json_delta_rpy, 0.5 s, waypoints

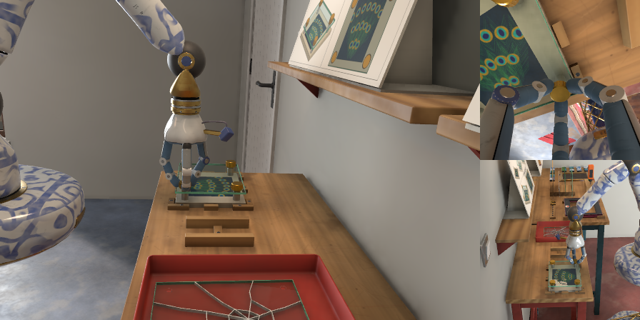R 436 73 52, 0 0 -100, -81 -59 0, 18, tips 0 -17 146, 15 8 146, -14 10 146. Base. Camera 462 -717 342, 11 95 -29, 99 -10 6

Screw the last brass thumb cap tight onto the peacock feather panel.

{"arm": {"position": {"x": 0.2, "y": 0.1, "z": 0.5}, "rotation": {"roll": -0.1, "pitch": 0.2, "yaw": -29.8}, "grip": 0.03, "thumb": {"thumb_x": 0.0, "thumb_y": 16.4, "thumb_z": -8.5}, "index": {"index_x": -18.9, "index_y": -8.0, "index_z": -10.0}, "middle": {"middle_x": 19.3, "middle_y": -12.7, "middle_z": -12.6}}, "base": {"forward": -0.1, "left": -0.1, "turn_left": 0.0}}
